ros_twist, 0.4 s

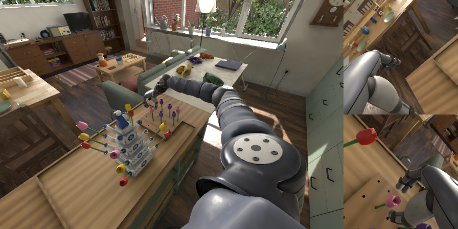R 647 -429 172, 0 0 -100, 93 36 0, 43, tips 15 18 125, 24 75 125, 6 75 126, -10 41 66, -21 39 60. L 534 295 454, 0 0 -100, -100 0 0, 96, tips 15 12 123, 21 -106 124, 4 -106 125, -13 -107 122, -28 -104 102. Base. Head -46 43. Camera 108 -59 702, 51 -52 -68, -72 -70 0

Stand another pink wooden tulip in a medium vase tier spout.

right_twist: {linear: {x: 0.000, y: -0.001, z: -0.060}, angular: {x: 0.00, y: 0.00, z: 0.00}}
right_gripper: {position: 0.027}
right_thumb: {thumb_x: 0.000, thumb_y: 0.012, thumb_z: 0.000}
right_index: {index_x: 0.000, index_y: -0.009, index_z: 0.000}
right_middle: {middle_x: 0.000, middle_y: -0.017, middle_z: 0.000}
right_ring: {ring_x: 0.000, ring_y: 0.000, ring_z: 0.000}
right_little: {little_x: 0.000, little_y: 0.000, little_z: 0.000}
left_twist: {linear: {x: 0.000, y: 0.000, z: 0.000}, angular: {x: 0.00, y: 0.00, z: 0.00}}
left_gripper: {position: 0.096}
left_thumb: {thumb_x: 0.000, thumb_y: 0.000, thumb_z: 0.000}
left_index: {index_x: 0.000, index_y: 0.000, index_z: 0.000}
left_middle: {middle_x: 0.000, middle_y: 0.000, middle_z: 0.000}
left_ring: {ring_x: 0.000, ring_y: 0.000, ring_z: 0.000}
left_little: {little_x: 0.000, little_y: 0.000, little_z: 0.000}
cmd_vel: {linear: {x: 0.000, y: 0.000}, angular: {z: 0.000}}
head: {pan: 0.00, tilt: 0.00}
